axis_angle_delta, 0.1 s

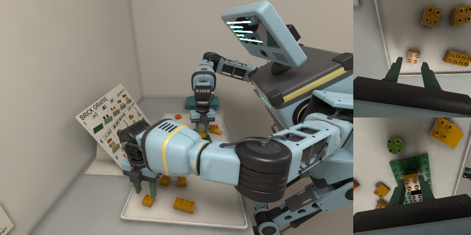R 436 -29 52, 1 0 -100, -98 -19 -1, 31. L 613 351 60, 0 -1 -100, -97 25 0, 44. Base. Camera 441 766 531, 13 -89 -44, -99 -12 -5

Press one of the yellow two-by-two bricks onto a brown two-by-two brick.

right position: 0.0 0.0 -0.5; gripper: 2.0
left position: 0.0 0.0 0.0
base: 0.0 0.0 0.0
